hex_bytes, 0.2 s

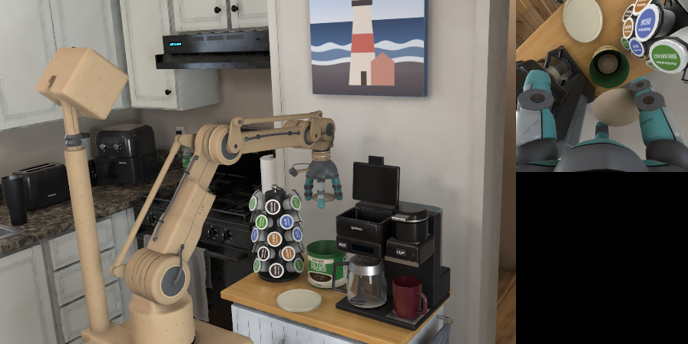R 174 546 1800, 0 100 0, 17 0 99, 110, tips 0 -82 119, 48 28 127, -50 29 127. Camera 1737, -2 25 97, 100 6 0

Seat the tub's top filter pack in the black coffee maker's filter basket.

8047F771B80080080032E800800800800800800800800800
